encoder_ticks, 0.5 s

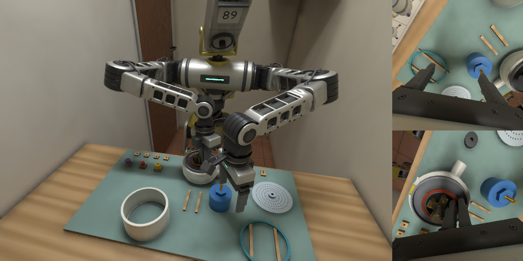R joints 103 16 -106 110 -87 71 -41, 363 8 103, 8 6 -100, 71 70 10, 6. L joints 104 21 -109 75 -74 81 -10, 523 100 142, 0 0 -100, -87 -48 0, 92. Torso joints 393. Base. Camera 915 73 583, -83 -15 -53, -19 98 1
3218,2225,842,3302,1058,2853,1579,6,3234,2282,813,2900,1211,2970,1933,92,393,0,0,2048

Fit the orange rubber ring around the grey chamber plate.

3219,2224,843,3301,1059,2854,1580,13,3234,2282,813,2901,1211,2970,1933,92,393,0,0,2048
